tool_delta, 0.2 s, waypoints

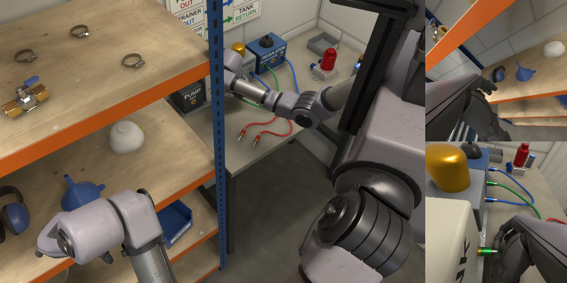R 36 955 1023, -45 87 21, 89 40 22, 0, tips 13 32 107, 21 50 109, 5 44 64, -12 42 57, -28 40 52. L -275 649 271, 0 100 0, 89 0 -46, 96, tips 15 12 123, 26 -105 124, 5 -106 125, -16 -106 122, -40 -102 103. Base. Camera 996, -3 78 63, 100 4 0

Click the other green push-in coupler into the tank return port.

R500500501500500500519t502489501i502522501m500499507r500498509l501498506 L500500500 B500500500
